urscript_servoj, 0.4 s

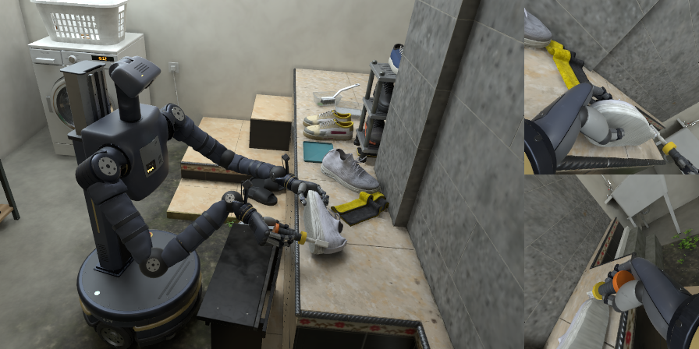R joints 40 16 -41 104 -28 -83 142, 678 -138 768, 93 28 -23, 27 -96 -9, 17, tips 16 31 124, 24 64 125, 6 62 125, -10 43 56, -22 42 51. L joints 38 28 -34 85 47 -17 81, 714 102 742, 40 -91 -8, -92 -40 -3, 53, tips 15 -12 124, 21 -78 125, 4 -82 125, -12 -79 122, -27 -77 109. Torso joints 401. Base. Camera 827 -1069 1564, -22 82 -53, 95 30 6
servoj([0.6920, 0.2710, -0.7182, 1.8085, -0.4805, -1.4543, 2.4816]) # right
rq_move(210) # right
set_thumb([0.016, 0.031, 0.124]) # right
set_index([0.024, 0.064, 0.125]) # right
set_middle([0.006, 0.062, 0.125]) # right
set_ring([-0.010, 0.043, 0.056]) # right
set_little([-0.022, 0.042, 0.051]) # right
servoj([0.6638, 0.4910, -0.5956, 1.4922, 0.8166, -0.2950, 1.4204]) # left
rq_move(114) # left
set_thumb([0.015, -0.012, 0.124]) # left
set_index([0.021, -0.078, 0.125]) # left
set_middle([0.004, -0.082, 0.125]) # left
set_ring([-0.012, -0.079, 0.122]) # left
set_little([-0.027, -0.077, 0.109]) # left
set_torso([0.401])
set_base([0.000, 0.000, 0.0000])

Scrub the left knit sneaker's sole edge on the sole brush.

servoj([0.6512, 0.2360, -0.5363, 1.8073, -0.2336, -1.4535, 2.5553]) # right
rq_move(249) # right
set_thumb([0.015, 0.042, 0.121]) # right
set_index([0.022, 0.055, 0.123]) # right
set_middle([0.006, 0.058, 0.124]) # right
set_ring([-0.010, 0.043, 0.055]) # right
servoj([0.6664, 0.4958, -0.6031, 1.4891, 0.8277, -0.2871, 1.4165]) # left
rq_move(154) # left
set_thumb([0.013, -0.048, 0.115]) # left
set_index([0.020, -0.057, 0.121]) # left
set_middle([0.005, -0.071, 0.122]) # left
set_ring([-0.011, -0.075, 0.122]) # left
set_little([-0.027, -0.076, 0.109]) # left
